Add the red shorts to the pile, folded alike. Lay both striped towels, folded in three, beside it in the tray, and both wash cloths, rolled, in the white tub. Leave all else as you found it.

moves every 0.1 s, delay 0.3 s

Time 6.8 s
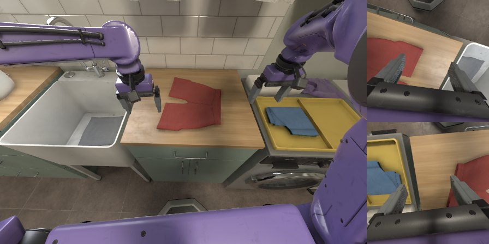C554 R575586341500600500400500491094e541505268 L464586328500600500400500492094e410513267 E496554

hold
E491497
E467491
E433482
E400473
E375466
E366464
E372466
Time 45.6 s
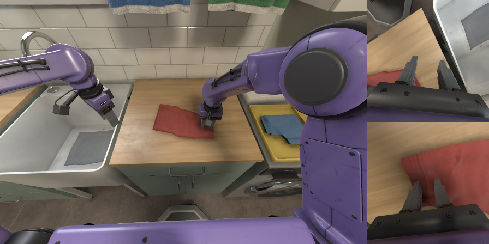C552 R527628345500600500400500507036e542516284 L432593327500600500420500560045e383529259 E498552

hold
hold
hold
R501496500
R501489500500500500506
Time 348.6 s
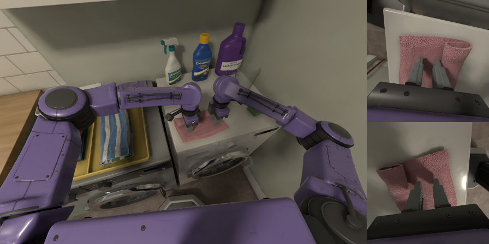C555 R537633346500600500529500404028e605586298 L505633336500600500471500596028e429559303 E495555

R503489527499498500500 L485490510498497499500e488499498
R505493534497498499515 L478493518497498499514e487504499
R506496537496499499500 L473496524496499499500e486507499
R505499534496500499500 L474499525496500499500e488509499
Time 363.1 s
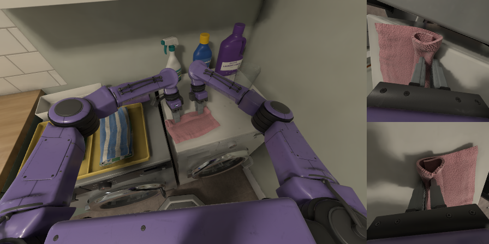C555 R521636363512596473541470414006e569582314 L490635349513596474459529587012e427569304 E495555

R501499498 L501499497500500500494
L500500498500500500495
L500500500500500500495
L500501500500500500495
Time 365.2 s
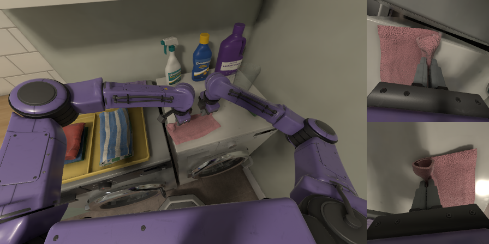C555 R525629355489597524541526412006e602590299 L494629341489596524459474587010e424551301 E495555

R507503488518500508500 L505503487518500509500
R506505489519500509500 L505504488519500509500
R506505489519500509500 L505504489519500509500
R505505491517500508500e521502469 L504504490516500508500e533492496
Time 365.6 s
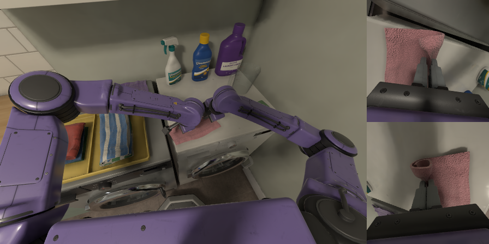C555 R527630351480589541537546419006e611591290 L496630337481589542463454580010e431546300 E495555

R504504492513500506500 L503504492513500506500
R502503495508500503500
R501502498
hold
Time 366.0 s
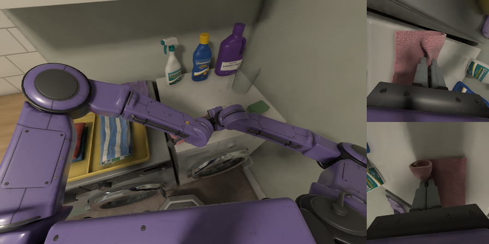C555 R528631347472576559532565431006e619592280 L497631334473576560468435569010e442543299 E495555

R500501501501500500500
L500500499
hold
R501500500
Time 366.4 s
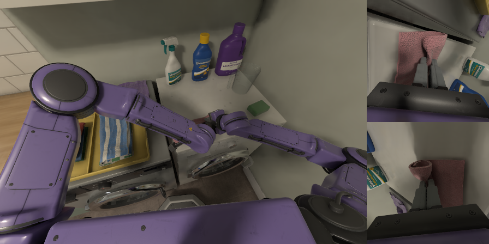C555 R528631347472575560532567432006e620592278 L498631333473575561469433568010e444542299 E495555

R502500498498500499500 L500500498499499500500
R503501495495500497500 L502501494495499498500
R504501493490500495500 L503501492490500496500
R504501493484501493500 L503501492484500493500
R503501493481500491514 L502501493481500491510
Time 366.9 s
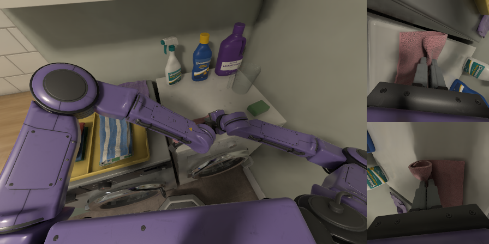C555 R529631347472575560532566432006e620591278 L498631333472575560468434568010e444542299 E495555

R502501493481500491500 L502501494481500491500e471513505
R503502492481500491517 L503502493481500491514e473515505
R504502491480500491500e484500521 L504502492480500491500e476517505
R505502489480500490514 L505503489480500491514e478518504
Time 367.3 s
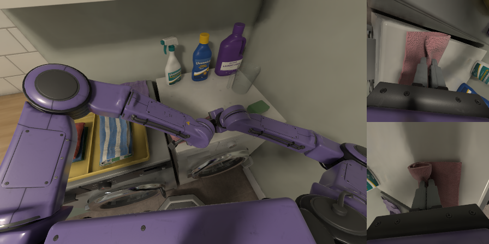C555 R530632345478586546536551422020e617590284 L499632330478586546464449578020e436545300 E495555

R505502487481499491500 L506503488481500491500
R505501487484500492500 L506502487484500492500
R506501487488500494500 L506501487488500494500
R506501487492500497500 L506501487
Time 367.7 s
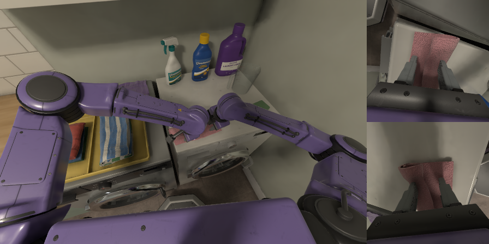C555 R532633341489597524541526413048e612590290 L500633327489597523459474588048e429550301 E495555

R506501487 L506501488
R506501488499500499503 L505501488499500500503
R505501489 L505501489
R503501492500500500500 L503500491
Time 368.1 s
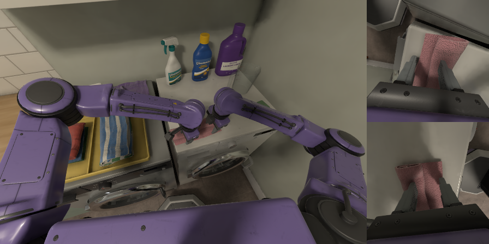C555 R533633337494599513542514410048e611588291 L502633323494599513458485590048e427552302 E495555

L502500495
R501500498
hold
hold
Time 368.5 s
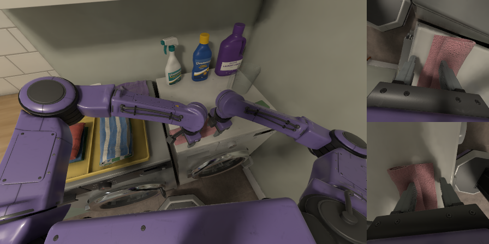C555 R535634334494599513542514410051e613587290 L504633320494599513458486590051e429551302 E495555

hold
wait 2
R500494500499502499503
R498489501497503498518
R494485507494504497500e485496517
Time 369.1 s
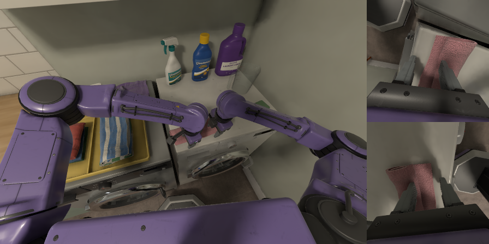C555 R535634333494599512542514410052e613587290 L504634320494599513458486590051e429551302 E495555

R488486516491503496521
R480489529489502496500
R476494536489501495500
R480506530492500497500
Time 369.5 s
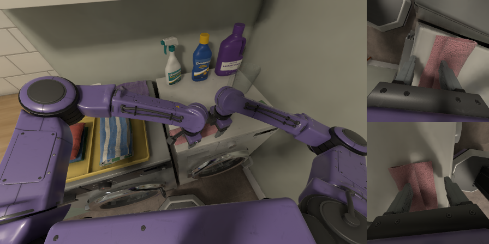C555 R533630336497600507539508408090e609586294 L504634320494599513458486590051e429551302 E495555

R488518518496500498496e477510513
R496524505
R501522499500500500486
R503514495
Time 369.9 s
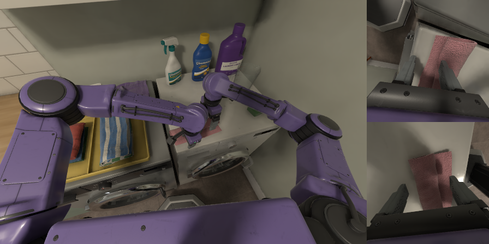C555 R527631345501600496539496408090e598585303 L504634319494599513458486590051e429551301 E495555

R503507494
R502502495
hold
hold
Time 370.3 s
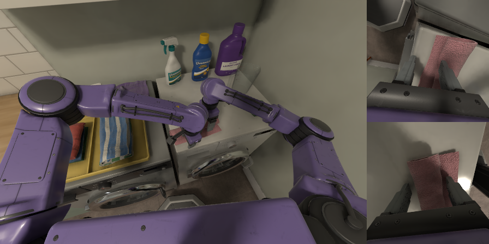C555 R527636344501600496539496408076e598588302 L504633319494599513458486590051e429551302 E495555

hold
hold
L501495501498501499503
L501489503497502498517
L498485510494503497500e489506500
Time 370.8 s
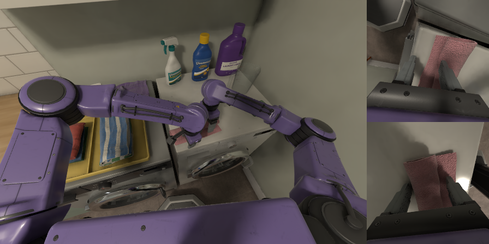C555 R528636344501600496539496408076e598588302 L504633319494599513458486590051e429551302 E495555

L491485518492504496522
L482489531489503496500
L476494538489501495500
L480507532492500496500
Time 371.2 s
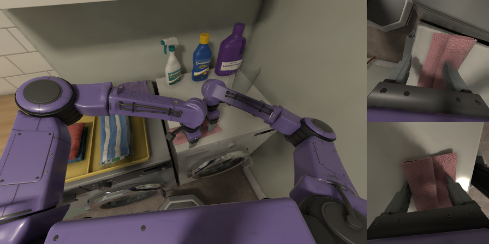C555 R527636344501600496539496408076e598588302 L503629323498600506461493592090e425553302 E495555

L488518519496500498500e493519502
L496524505
L500522498500500500490
L502514495
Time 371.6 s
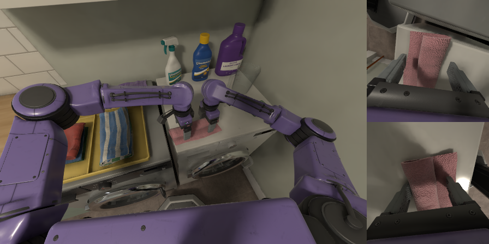C555 R528636344501600496539496408076e598589302 L497632332502600497462503592090e421558301 E495555

L502507494500500500500
L502502495
hold
hold
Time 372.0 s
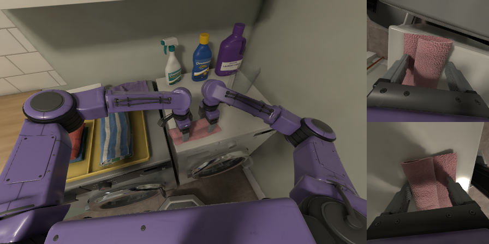C555 R528636344501600496539496408076e598589302 L497636331502600497462503592080e421561302 E495555

hold
hold
R499500501500500500494 L499500501500500500490
R499500501500500500486 L499500503500500500490
R499500502 L498500504499500500490
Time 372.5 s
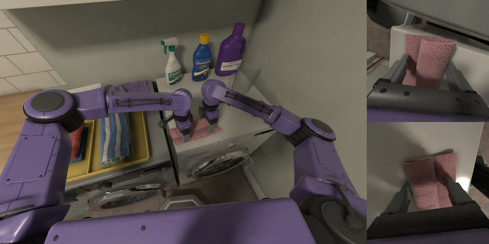C555 R528636344501600496539496408076e598589302 L497636331501600497462503592080e421561302 E495555

R499500503499500499490 L498500504499500500490
R499500504499500499490 L498500504499500499494
R498499504499500499496 L499500504499500499490
R498499504 L498500504
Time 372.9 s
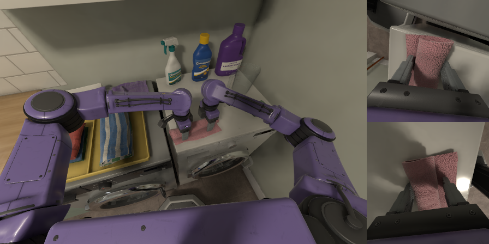C555 R527637344501600496539496408052e598589303 L497636332501600496462504592060e421561302 E495555

R498499504499500500494 L498500504499500500491
R498500504 L498500504499500500500
R498500504499500500495 L498500504499500500497
R498501504 L499500504499500499500
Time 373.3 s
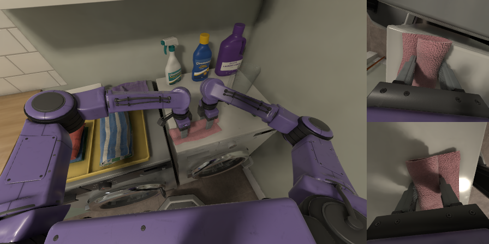C555 R527636345502600495539494408042e596588304 L497636333502600495462505592041e421562302 E495555

R498500503499500499496 L499500503499500499495
R499500503 L499500503
R499500502499500499500 L499500503499500500500
R499500502499500500500 L499500502499500500500
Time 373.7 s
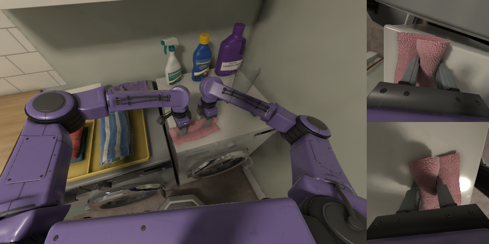C555 R526636347502600494539493408033e595588304 L496637334503600494462506592033e421562302 E495555

hold
hold
R500500500
hold
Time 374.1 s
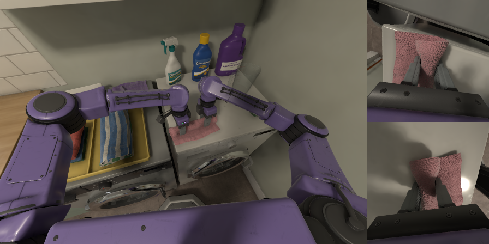C555 R526636348503600492539492408033e594588305 L496637335503600493462508592033e421562302 E495555

hold
R501500498501500500510e502504498 L501500498501500500510
R502500496501500500520 L501499496501500500520
R503500494502500501500 L502499494502500501500
R503500493502500501509 L502499493502500501509
R503500493502500501500 L503500493502500501500
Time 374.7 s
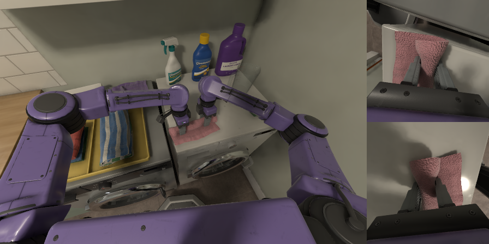C555 R526636347503600493539492408053e594588305 L496636335503600493462507592047e421562302 E495555

R502500493501500501506 L503500493501500501506e500501500
R502499494501501500500 L502500495
R502500495 L502500495501500500500
R501500497501500500500
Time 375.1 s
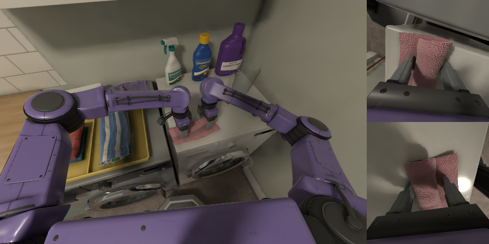C555 R527636345502600495539495408068e597589303 L497636333502600495462505592068e421561302 E495555

hold
hold
hold
R500500502499500500490 L499500502500500500490
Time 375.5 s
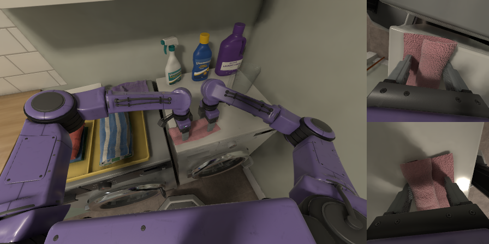C555 R527636344502600496538496408068e598588302 L497636331502600496462504592068e421561302 E495555

R499500503499500500490 L498500503499500500490
R498500505499500500492 L498500505499500500492
R497500505499500499490 L498500505499500500490
R497499505499500499493 L498500505499500500493
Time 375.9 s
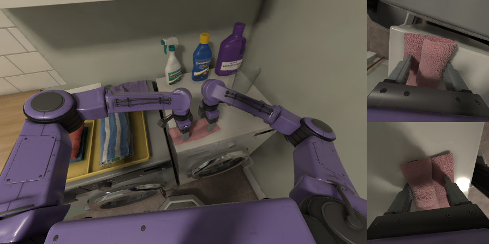C555 R527636344502600496538496408058e598588303 L497636332502600496462504592058e421561302 E495555

R498499505499500499490 L498500505499500499490
R498499505 L498500505499500499500
R498500504499500500493 L498500505499500499494
R498500504498500500500 L498500504498500499500
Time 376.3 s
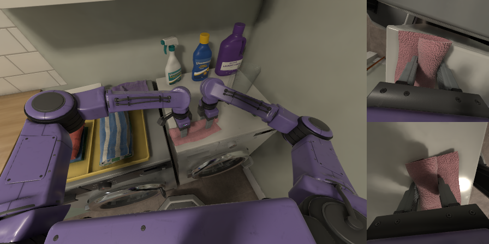C555 R527636346503600494538494408038e596588304 L496636333502600495462506592038e421562302 E495555

R498500504498500499497 L498500504498500499496
R498500504498500499500
R498500503499500499497 L499500503498500500497
R499500503499500499500 L499500503498500500500
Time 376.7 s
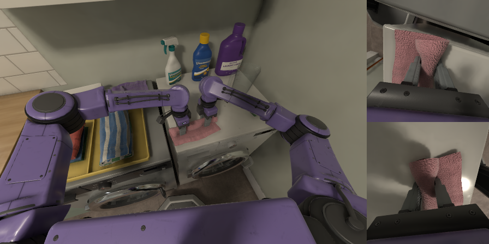C555 R526636347503600493538492408029e594588305 L496636335503600493462507592028e421562302 E495555

R499500502498500499500
L499499502499500499500
R500500500499500500508 L500499500500500499509
R501500498501500501500 L500500499501500500500
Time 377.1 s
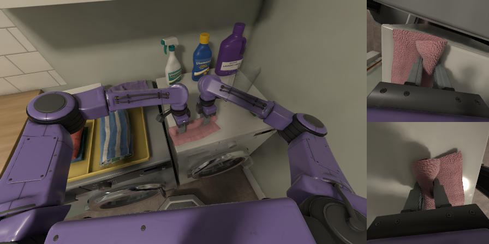C555 R526636348504600491538490408026e592587306 L495636336504600491462510592025e421563302 E495555

R502500496503500501513 L502500496502500501510
R503500495504500502500e508506494 L502500495503500502500
R503500494503500501509 L503500494503500501509
R502500494502500501500 L502500493503500501500
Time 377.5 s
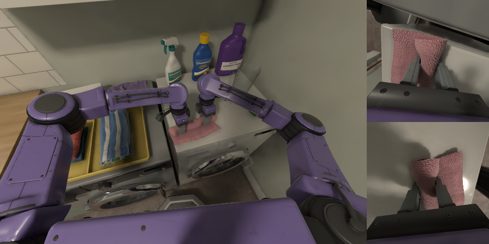C555 R526636348504600491538490408043e593587306 L496636336504600492462509592043e421563302 E495555

R502500494502500501507 L502500494502500501507
R502500494 L502500494
R502500494 L502500495501500501500
R502500496501500500500 L502500496
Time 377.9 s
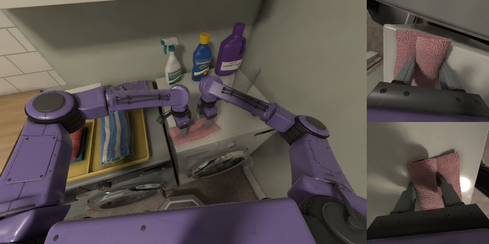C555 R526636346503600494538494408059e595588304 L496636334503600495462506592059e421561302 E495555

hold
hold
hold
R500500500502500501500 L500500500502500500500
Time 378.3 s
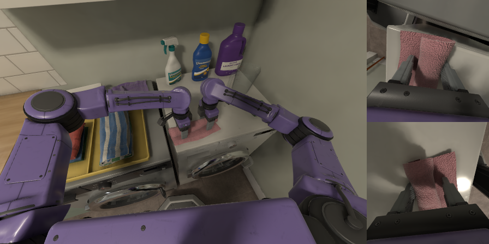C555 R527636345502600496539495408059e597588303 L497636332502600496462505592059e421561302 E495555

R500501500504500502500 L500501499504500501500e499500500
R500501500506500503500 L500501500506500502500e500499500
R500501500506500502500 L500501500506500502500
R500501502 L500501502505500502500
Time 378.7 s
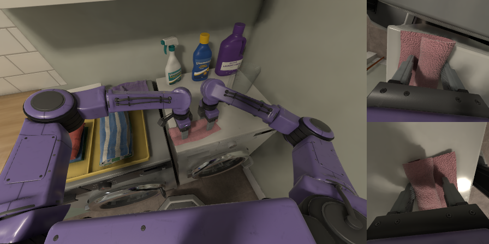C555 R527636345501600498539497408059e598589302 L497636332501600498462503592059e421560302 E495555

R499501504502500501500 L499502504
R499502507 L499502506
R498502509500500501497 L498502509
R498502512500500500509 L498502512
